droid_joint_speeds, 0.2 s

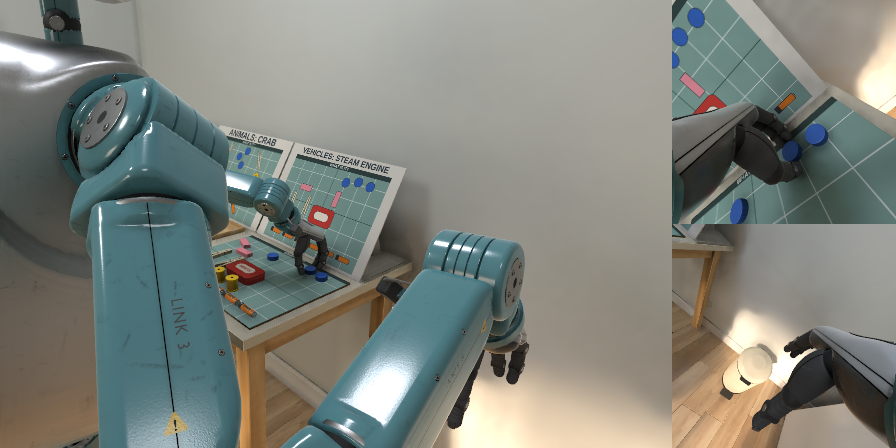R joints -28 47 43 132 57 -73 9, 351 -444 884, 0 0 -100, 100 0 0, 96, tips 15 -12 123, 21 106 124, 4 106 125. L joints 66 28 -80 84 27 -63 68, 591 129 761, 0 0 -100, -100 -1 0, 35, tips 15 -21 124, 24 -73 125, 6 -70 125. Torso joints 266. Base. Camera -80 -613 1242, 67 66 -34, 71 -70 4

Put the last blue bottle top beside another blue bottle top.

[0.00, 0.00, 0.00, 0.00, 0.00, 0.00, 0.00, 0.00, 0.000, 0.000, 0.000, 0.000, 0.000, 0.000, 0.000, 0.000, 0.000, 0.05, 0.04, 0.04, 0.12, 0.06, -0.11, -0.02, 0.63, 0.000, 0.000, 0.000, 0.000, 0.005, 0.000, 0.000, 0.000, 0.000, 0.000, 0.000, 0.000, 0.00]
